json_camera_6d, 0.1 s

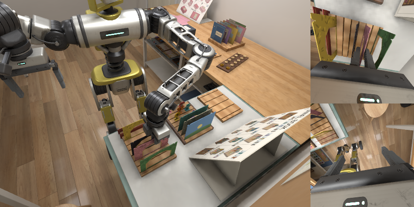R -359 -48 525, -2 68 73, -92 27 -27, 110. L 1 141 655, -2 68 73, 50 64 -58, 14. Base. Camera 700, 2 -68 -73
{"right": {"position": [-0.359, -0.048, 0.525], "rotation": [0.382, 0.683, -0.623, -0.924, 0.269, -0.272], "gripper": 0.110}, "left": {"position": [0.001, 0.141, 0.655], "rotation": [0.868, -0.355, 0.348, 0.497, 0.643, -0.583], "gripper": 0.014}, "base": [0.000, 0.000, 0.000]}

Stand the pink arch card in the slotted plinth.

{"right": {"position": [-0.359, -0.048, 0.525], "rotation": [0.382, 0.683, -0.623, -0.924, 0.269, -0.272], "gripper": 0.110}, "left": {"position": [0.001, 0.141, 0.655], "rotation": [0.868, -0.354, 0.349, 0.497, 0.644, -0.581], "gripper": 0.000}, "base": [0.000, 0.000, 0.000]}
